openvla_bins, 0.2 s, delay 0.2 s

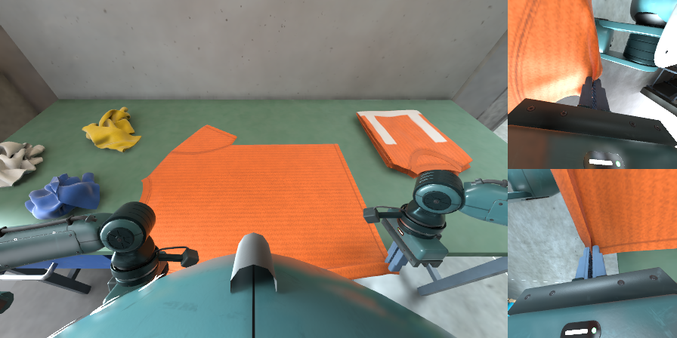R 318 216 451, 0 85 52, 1 -52 85, 4. L -194 290 367, 0 96 27, 0 27 -96, 3. Base. Head 0 48. Camera 1312, 0 -67 -74

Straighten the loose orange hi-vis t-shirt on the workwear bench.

127 119 126 123 128 128 0 128 108 121 128 128 128 1 128 128 128 128 128
